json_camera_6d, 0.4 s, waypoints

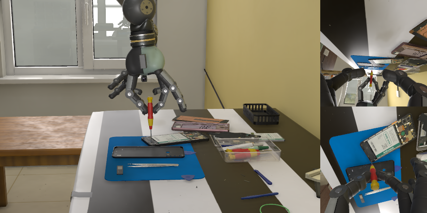R -24 2 1124, 10 98 19, 99 -9 -7, 5, tips 0 -13 144, 23 78 145, 0 10 146, -23 78 145. L -36 -36 1350, 4 84 -54, 100 -1 5, 29, tips 0 25 129, 23 -102 129, 0 -22 131, -23 -103 129. Base. Camera 1051, 0 -97 -22
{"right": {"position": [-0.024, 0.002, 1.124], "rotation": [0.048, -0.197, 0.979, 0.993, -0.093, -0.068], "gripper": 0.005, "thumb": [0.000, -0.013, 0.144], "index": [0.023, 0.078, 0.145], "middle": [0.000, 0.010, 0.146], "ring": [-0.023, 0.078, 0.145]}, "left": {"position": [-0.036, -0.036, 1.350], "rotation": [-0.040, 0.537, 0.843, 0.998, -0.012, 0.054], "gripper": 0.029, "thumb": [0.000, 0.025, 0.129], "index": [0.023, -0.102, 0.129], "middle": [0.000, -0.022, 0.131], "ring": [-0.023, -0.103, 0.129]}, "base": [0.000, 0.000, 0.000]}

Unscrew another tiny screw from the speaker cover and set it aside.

{"right": {"position": [-0.023, -0.002, 1.122], "rotation": [0.154, -0.187, 0.970, 0.983, -0.070, -0.169], "gripper": 0.000, "thumb": [0.000, 0.005, 0.135], "index": [0.023, 0.078, 0.145], "middle": [0.000, -0.019, 0.128], "ring": [-0.023, 0.078, 0.145]}, "left": {"position": [-0.036, -0.036, 1.350], "rotation": [-0.040, 0.535, 0.844, 0.998, -0.011, 0.055], "gripper": 0.029, "thumb": [0.000, 0.025, 0.129], "index": [0.023, -0.102, 0.129], "middle": [0.000, -0.022, 0.130], "ring": [-0.023, -0.102, 0.130]}, "base": [0.000, 0.000, 0.000]}
